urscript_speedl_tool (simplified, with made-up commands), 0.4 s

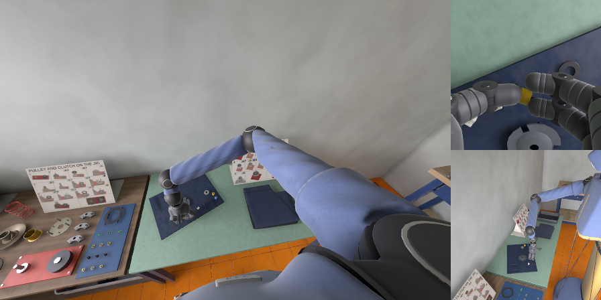R -246 915 364, 0 100 0, -99 0 -11, 4, tips 0 -16 158, 15 8 159, -15 13 160. Base. Camera 1734, 0 69 72, 100 0 0

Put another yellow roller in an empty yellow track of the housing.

speedl(in_tool([-0.005, -0.012, -0.021, 0.00, 0.00, 0.04]), a=5)
rq_move(255)
set_thumb([0.000, 0.000, 0.000])
set_index([0.000, 0.000, 0.000])
set_middle([0.000, 0.000, 0.000])
set_base([0.000, 0.000, 0.000])
